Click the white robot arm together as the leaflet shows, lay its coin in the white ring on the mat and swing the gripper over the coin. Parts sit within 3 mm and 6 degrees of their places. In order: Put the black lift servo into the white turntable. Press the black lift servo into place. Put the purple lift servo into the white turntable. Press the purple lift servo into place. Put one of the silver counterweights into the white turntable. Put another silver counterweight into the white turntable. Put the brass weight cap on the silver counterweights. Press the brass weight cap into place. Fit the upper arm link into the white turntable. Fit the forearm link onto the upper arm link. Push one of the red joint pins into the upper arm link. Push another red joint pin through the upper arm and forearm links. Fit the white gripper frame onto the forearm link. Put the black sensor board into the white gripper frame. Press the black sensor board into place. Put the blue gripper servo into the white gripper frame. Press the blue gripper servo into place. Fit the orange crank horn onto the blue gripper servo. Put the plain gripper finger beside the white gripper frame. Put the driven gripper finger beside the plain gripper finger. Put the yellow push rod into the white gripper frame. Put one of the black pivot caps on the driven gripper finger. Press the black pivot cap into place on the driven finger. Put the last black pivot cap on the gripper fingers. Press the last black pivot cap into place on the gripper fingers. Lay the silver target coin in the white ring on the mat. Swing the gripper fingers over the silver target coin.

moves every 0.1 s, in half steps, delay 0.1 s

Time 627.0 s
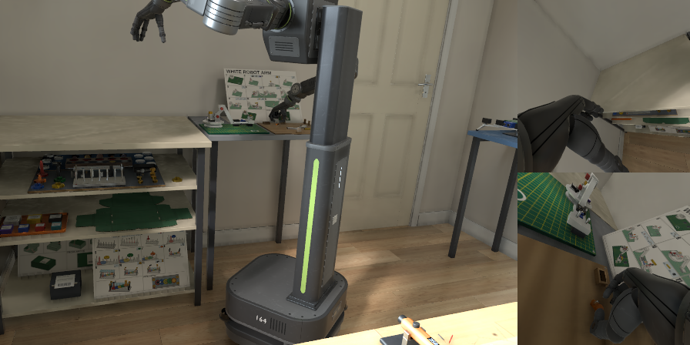C517 R532596799499600510405496531011t514523591i515555592m505537562r492534556l482532550e604520746 L416502609500600500587500450081t513510603i518411604m503410605r489410602l476412586e479482540

hold
hold
hold
hold
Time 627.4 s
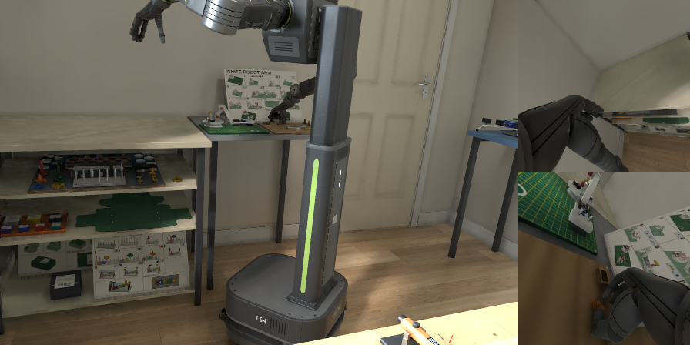C517 R531597799501599512405497531011t514523591i515555592m505537562r492534556l482532550e603520746 L416502608500600500587500450081t513510603i518411604m503410605r489410602l476412586e479482540

hold
R508508499491500507500
R508500499
R510496499489502509500
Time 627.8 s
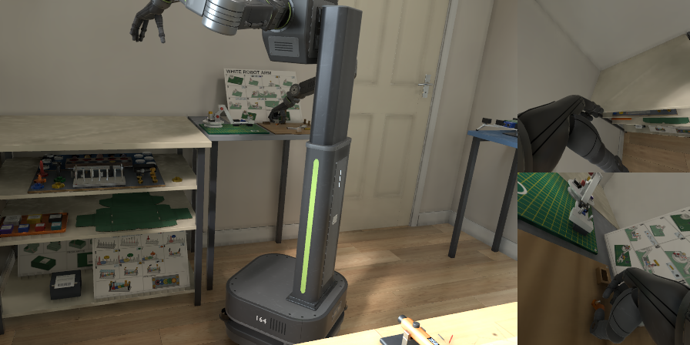C517 R531597799501599512405498530011t514523591i515555592m505537562r492534556l482532550e603520746 L416502608500600500587500450081t513510603i518411604m503410605r489410602l476412586e479482540

R510492499489502509500
hold
hold
hold
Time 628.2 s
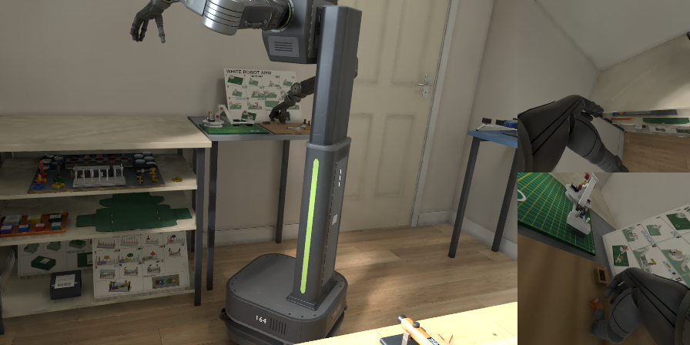C517 R532596799500600508405497531011t514523591i515555592m505537562r492534556l482532550e604519747 L416502609500600500587500450081t513510603i518411604m503410605r489410602l476412586e479482540

hold
hold
R497488494502502504500
R491476489508504503500l500501500
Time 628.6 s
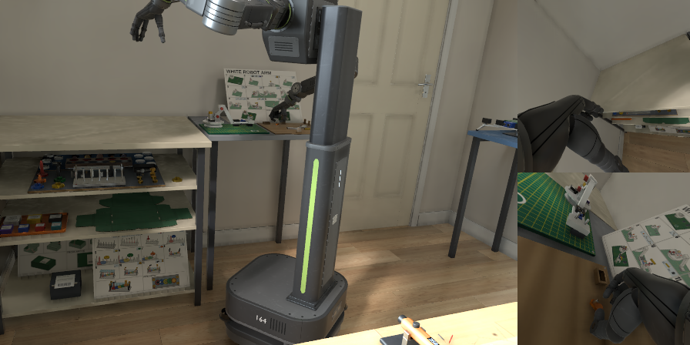C517 R532596799499600508405497531011t514523591i515555592m505537562r492534556l482532550e604519747 L416502609500600500587500450081t513510603i518411604m503410605r489410602l476412586e479482540

R489470491516508500500
R491472493526510498500
R494476499533512495500
R498478502535514495500l500499500
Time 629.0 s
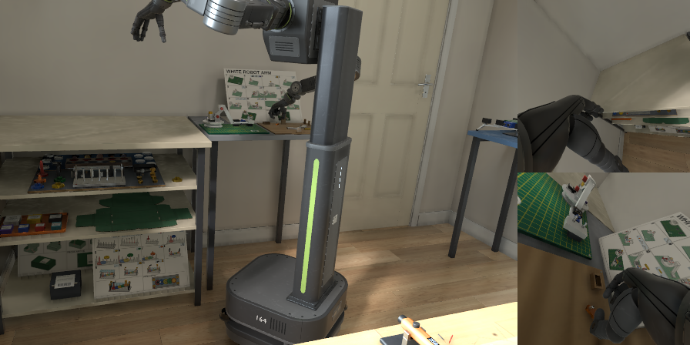C517 R531592798500599516406494534011t515523591i515555592m505537562r492534556l482533550e606520744 L416502609500600500587500450081t513510603i518411604m503410605r489410602l476412586e479482540

R500484502527512495500
hold
hold
hold
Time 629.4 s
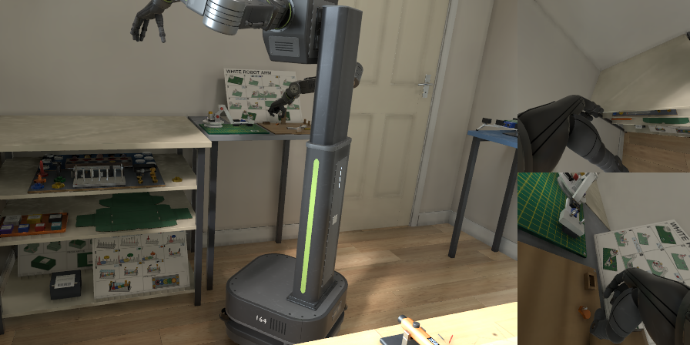C517 R530589799504596529408492538011t515523591i515555592m505537562r492534556l482532550e606527735 L416502609500600500587500450081t513510603i518411604m503410605r489410602l476412586e479482540

hold
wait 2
Rt500498503i499504504
Rt500489510i498514511
Rt500477513i498526512
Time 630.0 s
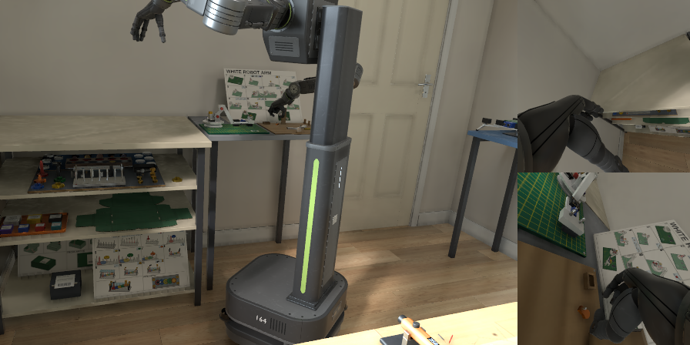C517 R530589799504595530408492539013t514522592i514558594m505537562r492534556l482532550e606527734 L416502609500600500587500450081t513510603i518411604m503410605r489410602l476412586e479482540

Rt501473510i499526508
Rt499478503i500519501
Rt498488499
Rt498494498
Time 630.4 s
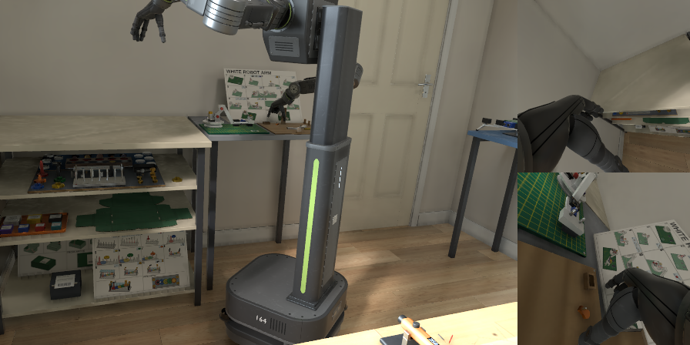C517 R530589799504595530408492539056t515493604i513587604m505537562r492534556l482532550e606527734 L416502609500600500587500450081t513510603i518411604m503410605r489410602l476412586e479482540

hold
Ri500503499
hold
Rt500505502i500498501
R500502500500500498500t500511502i500495501
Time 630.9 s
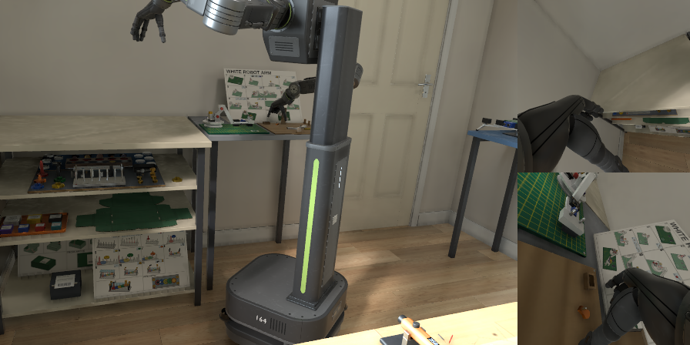C517 R530589799504595530408492539060t513489603i513587604m505537562r492534556l482532550e606527734 L416502609500600500587500450081t513510603i518411604m503410605r489410602l476412586e479482540

R496506500502500496500
R496508500t500506500i500495500
R498510500t500503500i500496500
Rt500503500i500496500
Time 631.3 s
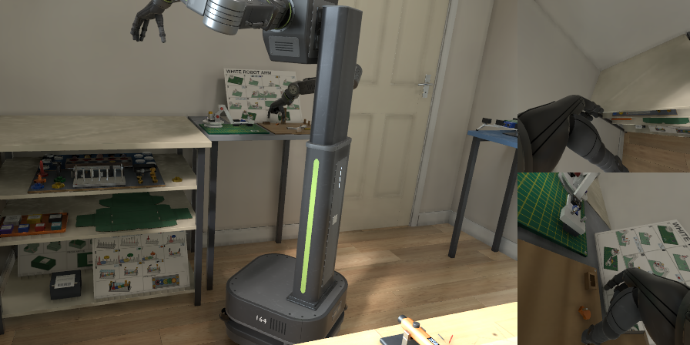C517 R530590799506595531408493539046t513500605i513580606m505537562r492534556l482532550e605528734 L416502609500600500587500450081t513510603i518411604m503410605r489410602l476412586e479482540

Rt500505500i500496500
Ri500496500
Rt500503500i500496500
Rt500503500i500496500
Rt500503500i500496500
Ri500496500
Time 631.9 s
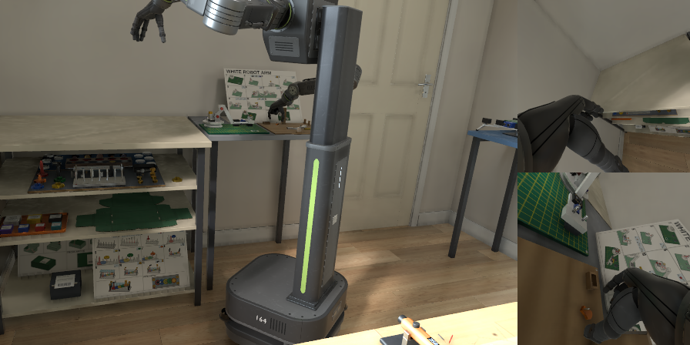C517 R530591799506595531408493539036t513506605i513572606m505537562r492534556l482532550e604528734 L416502609500600500587500450081t513510603i518411604m503410605r489410602l476412586e479482540

Rt500503500i500496500
Rt500503500i500496500
Rt500503500i500495500
Rt500504500i500495500
Rt500504500i500495500
Rt500504500i500495500
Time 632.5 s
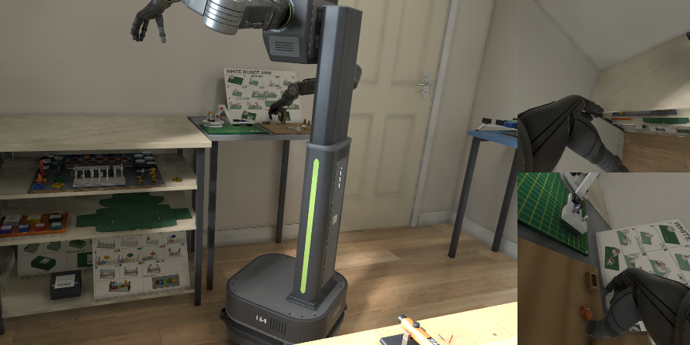C517 R530591799506595531408493539028t513510605i513566606m505537562r492534556l482532550e604528734 L416502609500600500587500450081t513510603i518411604m503410605r489410602l476412586e479482540

Rt500504500i500495500
Rt500504500i500494500
Rt500505500i500494500
Rt500505500i500494500
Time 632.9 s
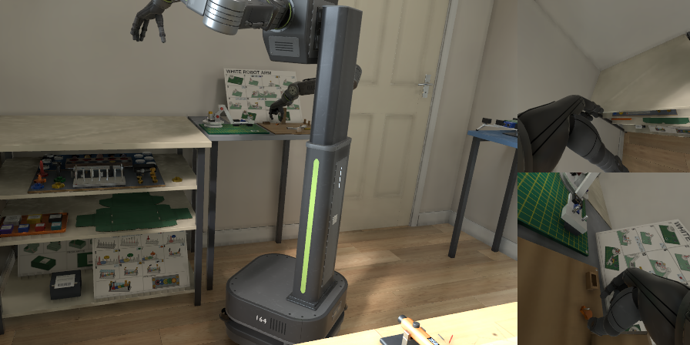C517 R530591799506595531408493539020t513515605i513560606m505537562r492534556l482532550e604528734 L416502609500600500587500450081t513510603i518411604m503410605r489410602l476412586e479482540

Rt500505500i500494500
Rt499505500i500494500
Rt499505500i500494500
Rt500505500i501495500
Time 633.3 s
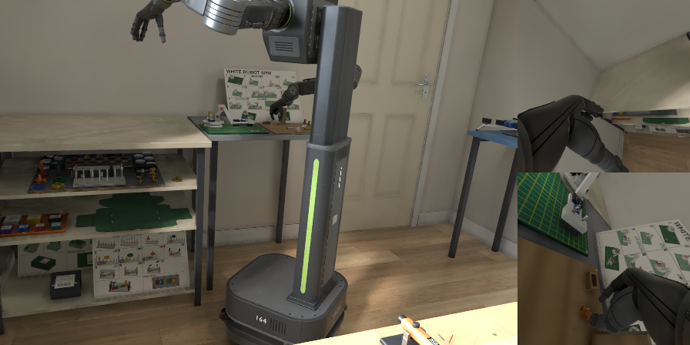C517 R530591799506595531408493539011t513521605i513553606m505537562r492534556l482532550e604528734 L416502609500600500587500450081t513510603i518411604m503410605r489410602l476412586e479482540

Rt500505500
Rt500506500
Rt500506500
Rt500505498i500495498r500500499
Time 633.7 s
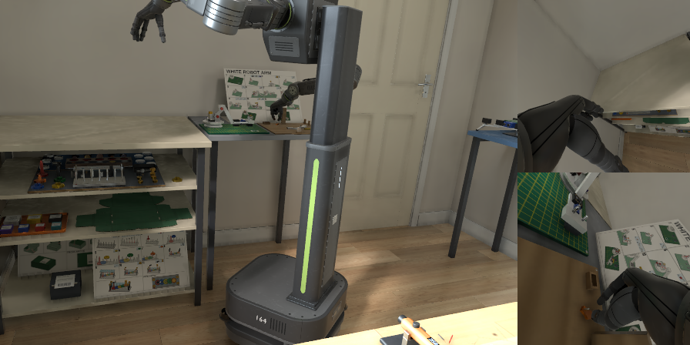C517 R530591799506595531408493539003t513527605i514548606m505537562r492534556l482532550e604528734 L416502609500600500587500450081t513510603i518411604m503410605r489410602l476412586e479482540

Rt500503500i499500500
Rt500501500
hold
Ri500501500
Rr500500501
hold
R500504500500498500500
R500510500
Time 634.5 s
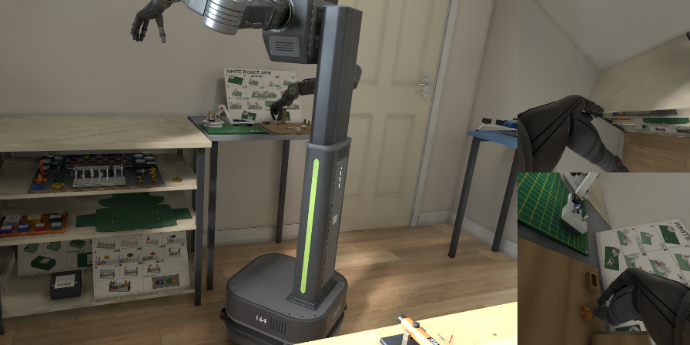C517 R530591799506595531408493539000t513531605i513548605m505537562r492534556l482532550e604528734 L416502609500600500587500450081t513510603i518411604m503410605r489410602l476412586e479482540

R502514500
R502516500
R502516500
R500516500
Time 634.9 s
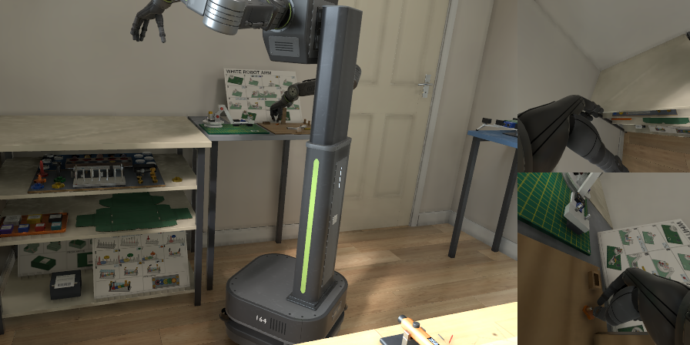C517 R530593799506595531408493538000t513531605i513548605m505537562r492534556l482532550e604529734 L416502609500600500587500450081t513510603i518411604m503410605r489410602l476412586e479482540

R501512492
R502508480
R505506470
R505506466
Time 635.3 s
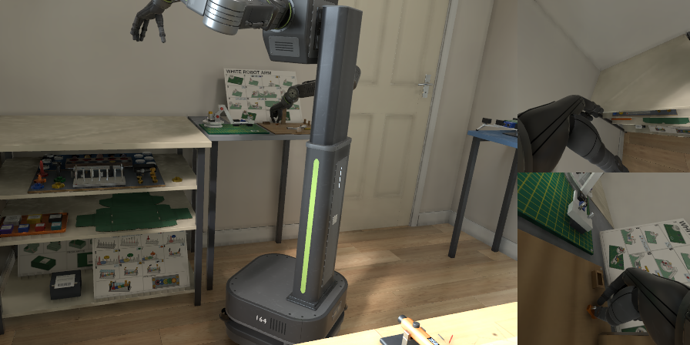C517 R530595798506595531408493538000t510532604i513548605m505537562r492534556l482532550e604529733 L416502609500600500587500450081t513510603i518411604m503410605r489410602l476412586e479482540

R505504464t504498501
R506504462t504497501
R506504462t505496501
R505504464
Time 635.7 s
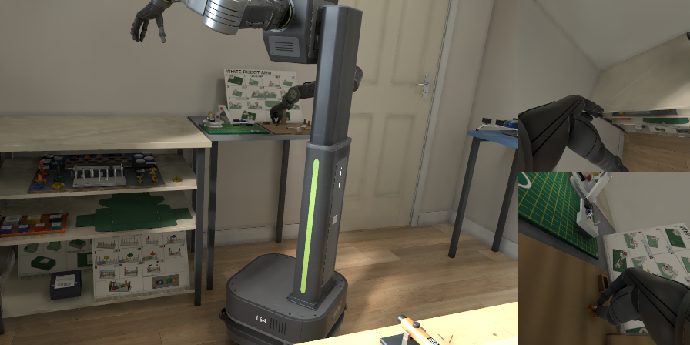C517 R530595793505595531408493538000t510534604i513548605m505537562r492534556l482532550e605531729 L416502609500600500587500450081t513510603i518411604m503410605r489410602l476412586e479482540

R507504465t505496501
R505504464t505495502
R506504462
R506506462t504495502
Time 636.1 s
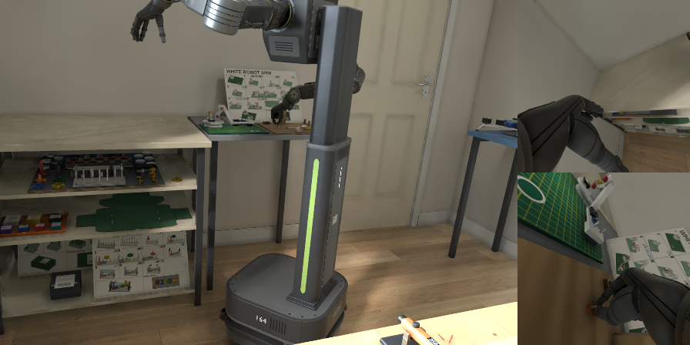C517 R531594788505595531408493538000t512532604i513548605m505537562r492534556l482532550e606531724 L416502609500600500587500450081t513510603i518411604m503410605r489410602l476412586e479482540

R505504470
R504500482
R503490492t505496501
R502480496
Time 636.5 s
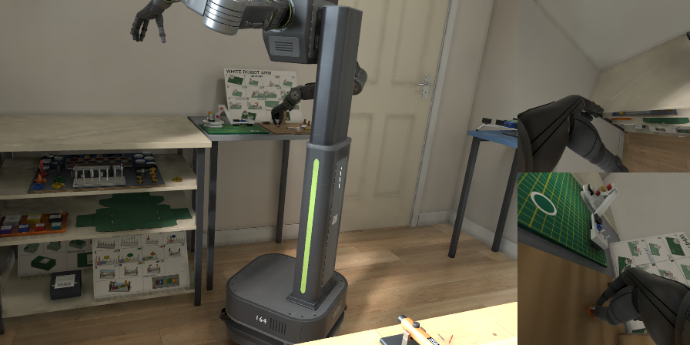C517 R531594783506595531408493538000t512531605i513548605m505537562r492534556l482532550e607532720 L416502608500600500587500450081t513510603i518411604m503410605r489410602l476412586e479482540

R502478498
Rt498501500
Rt496503499
hold
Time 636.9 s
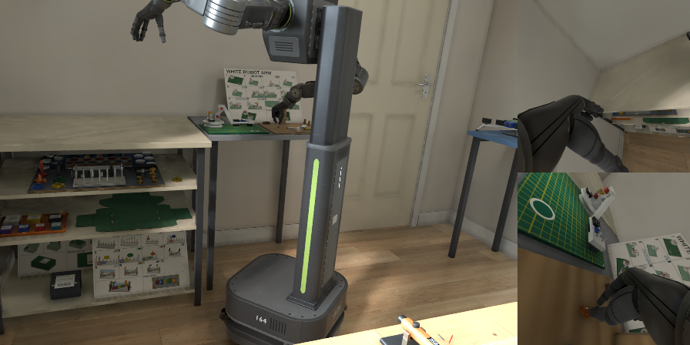C517 R531592782506595531408493538002t516528605i513548605m505537562r492534556l482532550e609531719 L416502609500600500587500450081t513510603i518411604m503410605r489410602l476412586e479482540

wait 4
R502500502
hold
hold
hold
R500500502
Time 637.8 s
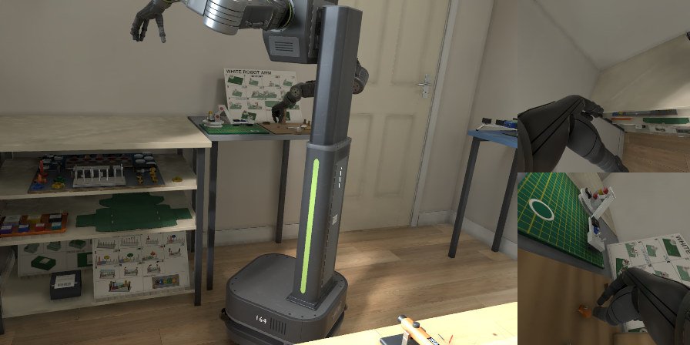C517 R531591782506595531408493538000t513531604i513548605m505537562r492534556l482532550e609531720 L416502609500600500587500450081t513510603i518411604m503410605r489410602l476412586e479482540

Rt500497501i500504501
Rt499486502i498517502
Rt500472502i499531501
R502500500t500464499i500535498
Rt501471496i501526496
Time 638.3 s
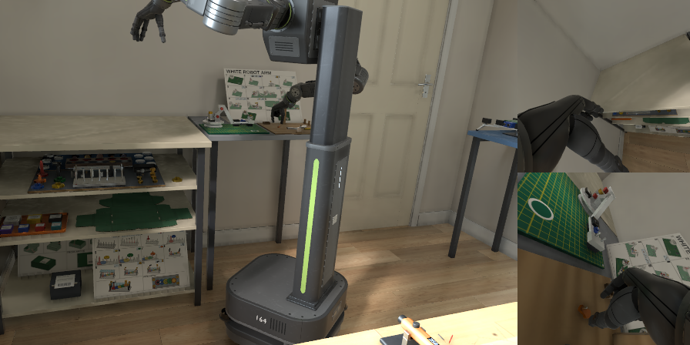C517 R531591783506595531408493538028t512513607i512570608m505537562r492534556l482532550e609531720 L416502609500600500587500450081t513510603i518411604m503410605r489410602l476412586e479482540

Rt500483496
hold
hold
hold
hold
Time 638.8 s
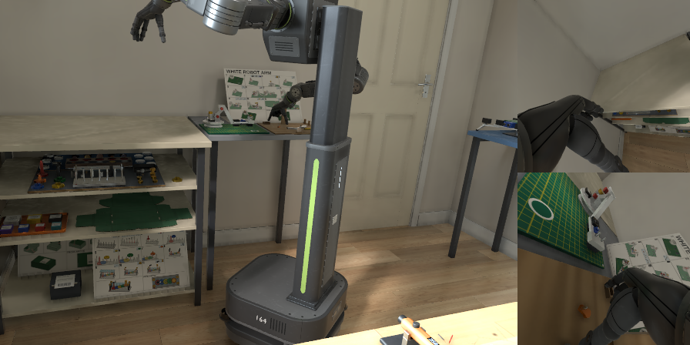C517 R531591783506595531408493538060t512490603i513588604m505537562r492534556l482532550e609531720 L416502609500600500587500450081t513510603i518411604m503410605r489410602l476412586e479482540

R506496499492496501500t500505502i499498501
R510494497484490504500t500510499i499493500
R512502497471482505500t501514494i500488494
R512512497463478507500t500513489i500488490
R510518501467482505500t500510488i500489487
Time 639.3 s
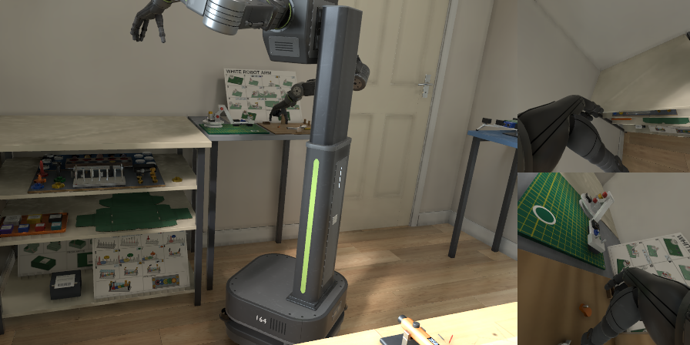C517 R532591782503597525406494534046t512500603i512579604m505537562r492534556l482532550e612526725 L416502609500600500587500450081t513510603i518411604m503410605r489410602l476412586e479482540

R506516503476488504500t500511492i500490492
R504512502t501511496i501490496
Rt501510498i501490499
Rt502510499i501495499
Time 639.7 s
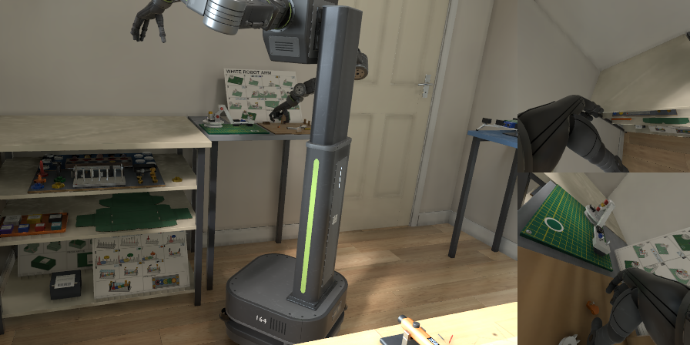C517 R533594782499599510404496527025t513513591i513565592m505537562r492534556l482532550e613517739 L416502609500600500587500450081t513510603i518411604m503410605r489410602l476412586e479482540

Ri501495500
Rt500502500i500498499
Rt500503498i502489496m500500498r500500498l500501498
Rt499497500i500497500m499500500r500500499l500501500
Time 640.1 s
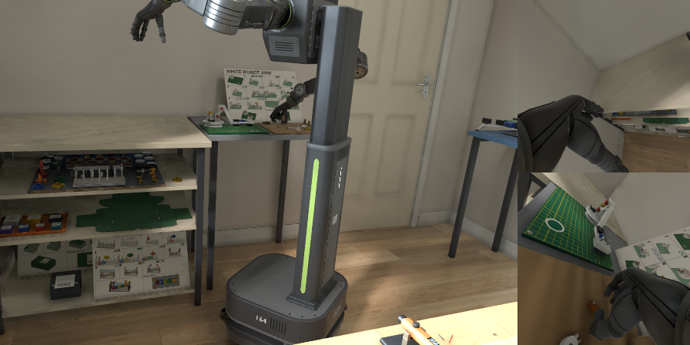C517 R533594781499600509404497527012t515523591i514558591m505537562r492534556l482532550e612516740 L416502609500600500587500450081t513510603i518411604m503410605r489410602l476412586e479482540

Rt500501500m500500501
Rt501509497i501493498m500500499r500500499l501500499
Rt501500500i500501501m500500501r500500501l501500500
Rt500499501
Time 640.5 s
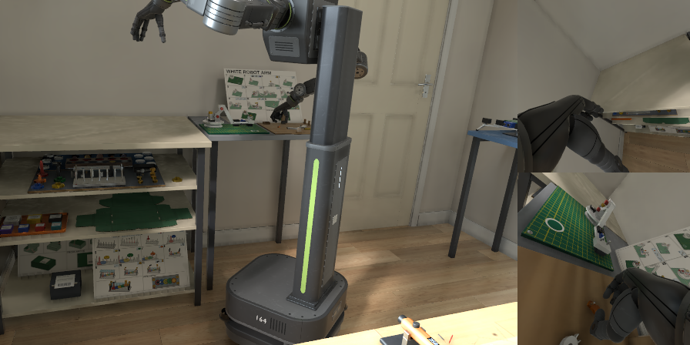C517 R533594781499600509404497527008t514524590i515553591m505536562r492534555l482533550e612516740 L416502609500600500587500450081t513510603i518411604m503410605r489410602l476412586e479482540

Rm500500501
hold
hold
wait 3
R502512500
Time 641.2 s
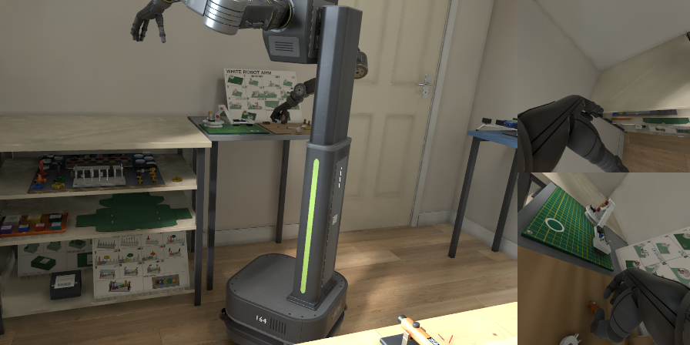C517 R533594781499600509404497527010t514523591i515555592m505536562r492534556l483533550e612516740 L416502609500600500587500450081t513510603i518411604m503410605r489410602l476412586e479482540

R502522500500498500500
R502530500
R502530500
R500522500
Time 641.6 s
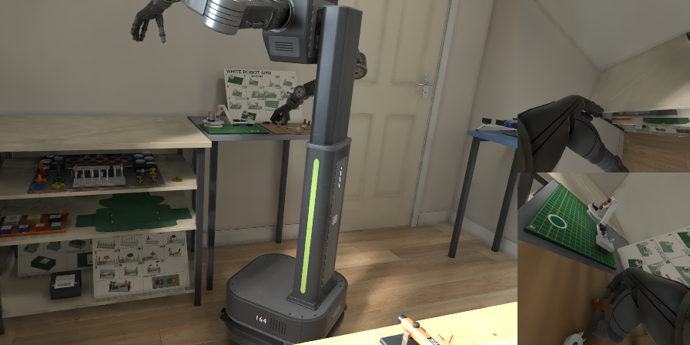C517 R533597782499600509404497526010t514523591i515555592m505536562r492534556l483533550e612517740 L416502609500600500587500450081t513510603i518411604m503410605r489410602l476412586e479482540

hold
hold
hold
hold
Rt500505500i500495500
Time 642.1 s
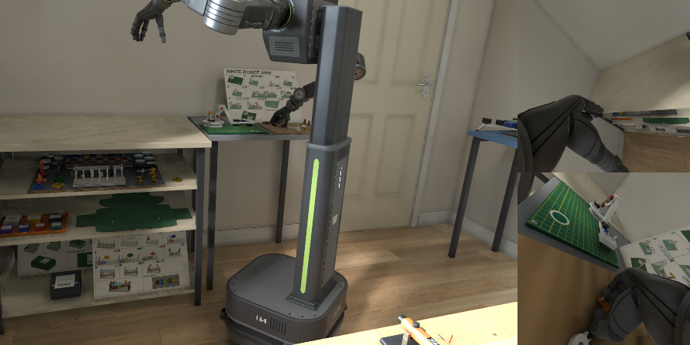C517 R533599781499600509403497526010t514523591i515555592m505536562r492534556l483533550e610518741 L416502609500600500587500450081t513510603i518411604m503410605r489410602l476412586e479482540

hold
Ri500495500
Ri501495500
Ri500495500
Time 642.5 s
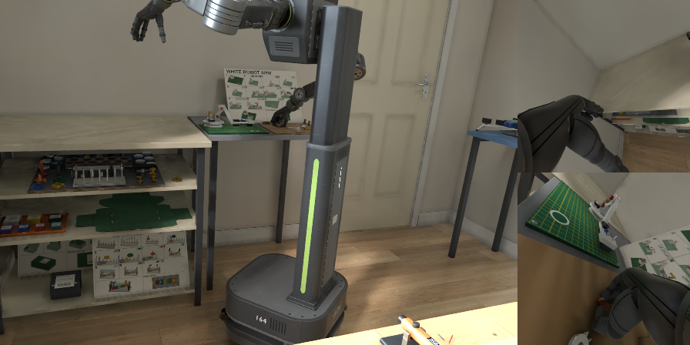C517 R533599781499600509403497526003t514528591i515550592m505536562r492534556l483533550e610518741 L416502609500600500587500450081t513510603i518411604m503410605r489410602l476412586e479482540

R502502500t500501500i500495500
Rt500499499i500499499
Rt501502498i501498498m500500499r500500499l500500499
Rt501504497i501496497m500500497r500500497l500500498
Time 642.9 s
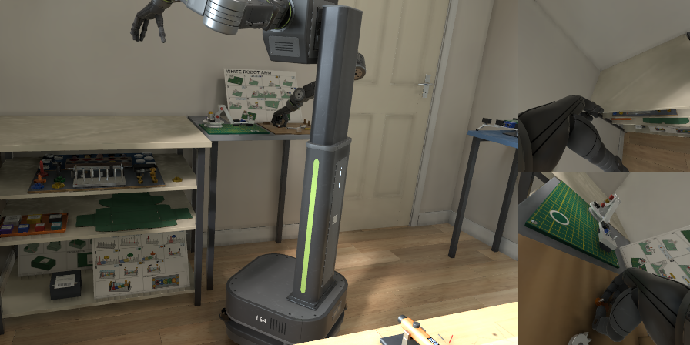C517 R533599781499600509403497526002t514527591i515547592m505536562r492534556l483533550e610518741 L416502609500600500587500450081t513510603i518411604m503410605r489410602l476412586e479482540

hold
Rt500505499m500500497l500500498
Rt500503499i500497499m500500497r500500498l500500498
Rt500502500i500498500r500500498
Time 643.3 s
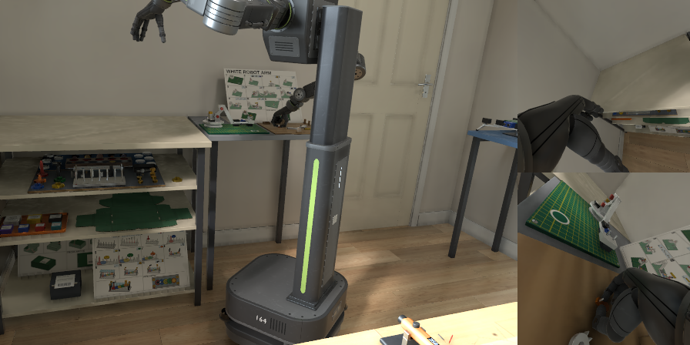C517 R533600782499600509403497526001t515528590i516547591m505536559r492533553l482533547e610518741 L416502609500600500587500450081t513510603i518411604m503410605r489410602l476412586e479482540

Rm500500498l500500498
Rr500501499
R500500500
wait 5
R500486500500502500500
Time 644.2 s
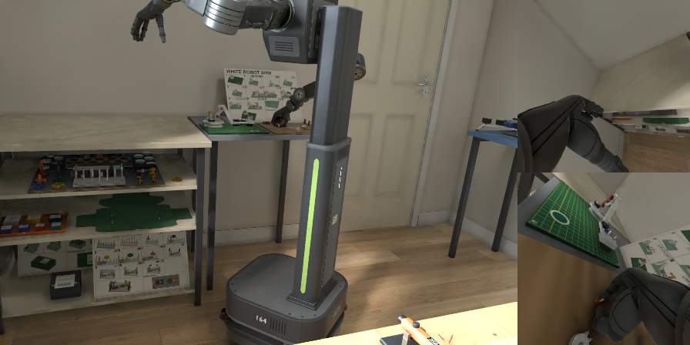C517 R533600781499600509403497526001t514528590i515547591m505536556r492534551l482533545e610518741 L416502609500600500587500450081t513510603i518411604m503410605r489410602l476412586e479482540

R498470498500506500500
R484448494500516500500
R467434491500530500500
R437432486500546500500
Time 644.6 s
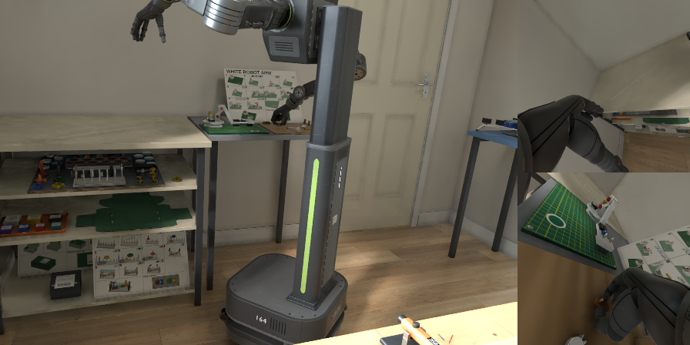C517 R533596781499600509404497528001t514528590i515547592m505536556r492534551l482533545e611518739 L416502609500600500587500450081t513510603i518411604m503410605r489410602l476412586e479482540

R411440481500560500500
R392456478502570500500t501504499i501497499l500500501
R380472476502576500500i501496498l500501500
R374484474502578500500t501504498m500501499r499501499
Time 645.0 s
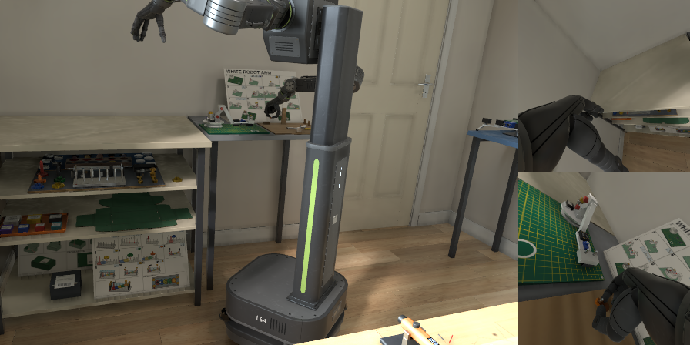C517 R521587778502600508415497553001t515528590i516547592m505536556r492534551l482533545e603533725 L416502609500600500587500450081t513510603i518411604m503410605r489410602l476412586e479482540

R370492472500576500500t500504498i500495498l500501499e320584431
R374498472500570500500t500505498m500501498r500501498l500501498e337554462
R382502473500562500500m500500498r500501498e360530493
R398506476502550500500i501495497m500500498e384516499
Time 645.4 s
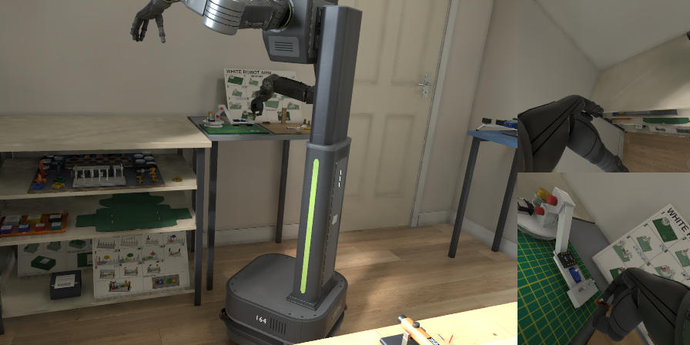C517 R502585775505600507444497583001t515529590i515546592m505537555r491535550l482535545e577548714 L416502609500600500587500450081t513510603i518411604m503410605r489410602l476412586e479482540

R419510482502538500500r500501498l500500499
R445514487502526500500
R469516493
R486514495
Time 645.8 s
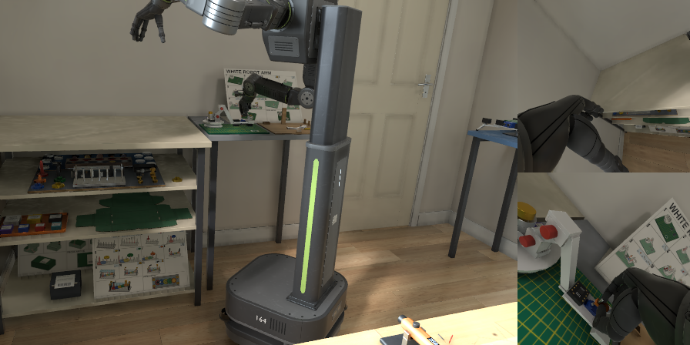C517 R488587772507600506465497594001t514529591i516546592m505537553r492536547l482535543e561551713 L416502609500600500587500450081t513510603i518411604m503410605r489410602l476412586e479482540

hold
hold
hold
hold
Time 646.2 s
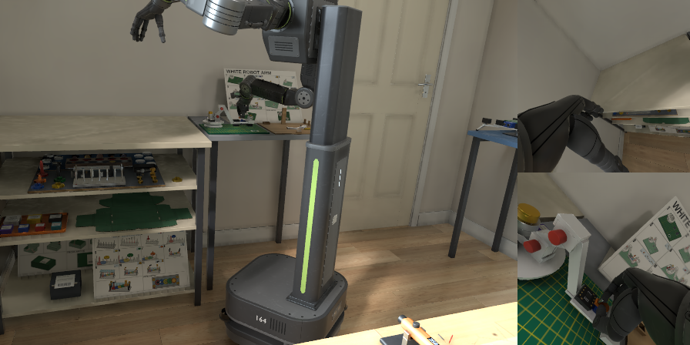C517 R486589771507600506468497595001t514529591i515547592m505537553r492536547l482535543e558551712 L416502609500600500587500450081t513510603i518411604m503410605r489410602l476412586e479482540

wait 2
R502500504497500508500
R503502506495500514500
R503504506493500513500
hold
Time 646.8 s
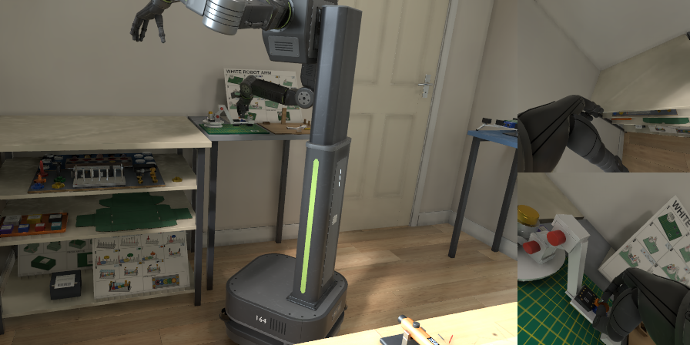C517 R485589771504600505468497595001t514528591i515547592m505537553r492536547l482535543e559551712 L416502609500600500587500450081t513510603i518411604m503410605r489410602l476412586e479482540

R502504502
R502504500500500502500
R502504500
R502504500
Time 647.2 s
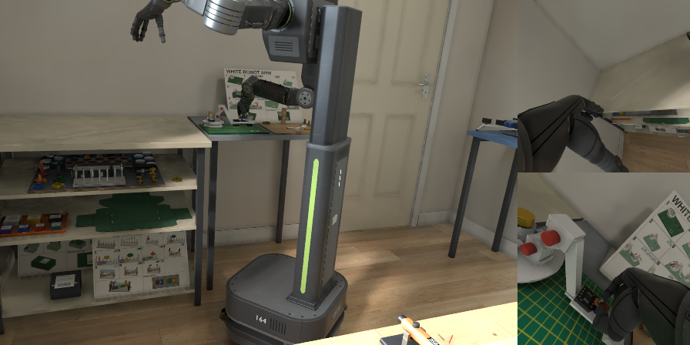C517 R485590772501600503468498595001t514528591i515547592m505537553r492536547l482535543e560551712 L416502609500600500587500450081t513510603i518411604m503410605r489410602l476412586e479482540

hold
hold
hold
hold
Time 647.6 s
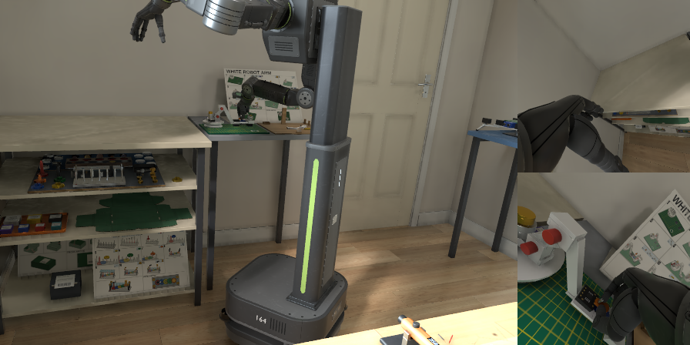C517 R485590772501600503468497595001t514528591i515547592m505537553r492536547l482535543e560551712 L416502609500600500587500450081t513510603i518411604m503410605r489410602l476412586e479482540

hold
Rt501503499i501497499
Rt501500500i500499500
Rt500499500i500501500
Rt500498500i500502500
Rt500497500i500503500
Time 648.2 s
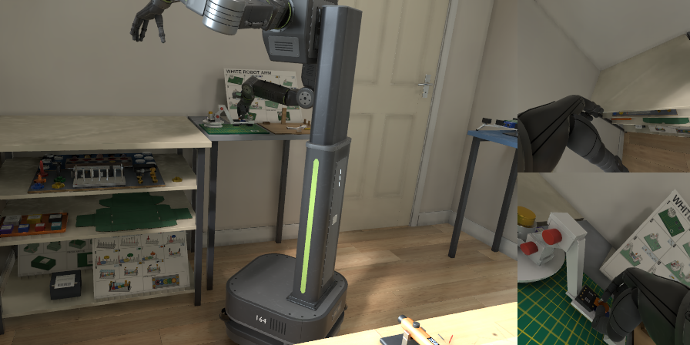C517 R485590772501600503468497595002t515527591i515548592m505537553r492536547l482535543e560551712 L416502609500600500587500450081t513510603i518411604m503410605r489410602l476412586e479482540

Rt500497500i500503500
Ri499504500m500500501r500499501l500500501
Rt500501500m500499505r500500503l500500502
R502496500m500500505r500498505l500499503
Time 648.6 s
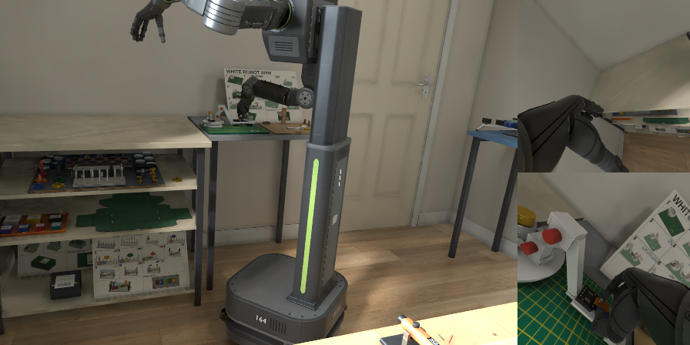C517 R485590772501600503468497595007t515525591i515551592m505537554r492536548l481535543e560551712 L416502609500600500587500450081t513510603i518411604m503410605r489410602l476412586e479482540

R502488500m500500505r500499503l501498505
R502478500m500500505r500498503l500499503
R502466500i500500499r500498503
R504460500m500500502r500499503l500500501
